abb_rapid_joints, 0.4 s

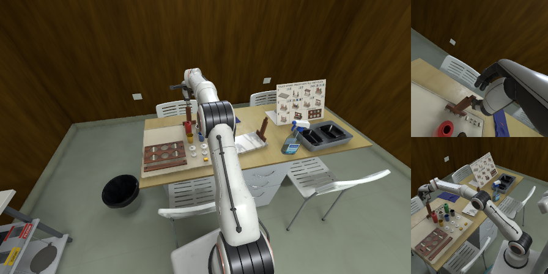R joints 11 50 52 -8 36 -10, 931 -151 226, 17 -3 -98, 97 -19 17, 37, tips 22 37 176, 34 95 178, 9 96 178, -14 57 94, -31 56 84. Torso joints 473. Base. Head -24 43. Camera 18 122 794, 66 -29 -69, -40 -91 0
MoveAbsJ [11.3,50.1,52.2,-8.3,35.6,-9.8], vmax, fine, tool0;
g_MoveTo 37.4;
Set_thumb [21.6,36.9,176.3];
Set_index [33.9,95.5,177.9];
Set_middle [9.3,95.7,177.5];
Set_ring [-13.7,57.2,93.6];
Set_little [-30.5,55.7,84.4];
Set_torso [472.9];
Set_base [0.0,0.0,0.0];
Set_head [-23.9,43.5];

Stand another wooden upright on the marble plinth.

MoveAbsJ [11.4,52.2,56.8,-6.0,27.9,-8.1], vmax, fine, tool0;
g_MoveTo 24.0;
Set_thumb [21.8,43.1,176.3];
Set_index [33.9,86.3,178.0];
Set_middle [9.3,88.3,177.6];
Set_ring [-13.7,57.2,93.8];
Set_little [-30.7,56.1,84.2];
Set_base [0.0,-0.2,0.0];
Set_head [-24.0,43.5];
